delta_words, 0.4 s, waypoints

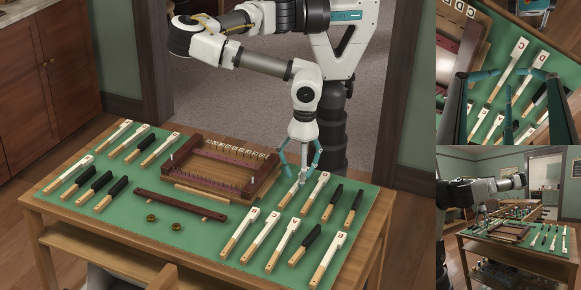R 204 1020 1389, -2 100 2, 87 3 -50, 44, tips 0 -28 200, 24 14 199, -24 14 199. Base. Camera 1072, -1 54 84, 100 3 0

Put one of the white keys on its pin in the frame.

R right 1 down 32 tipnear 1 tipright 1 open 1t500500500i500500500m500500500 B500500500
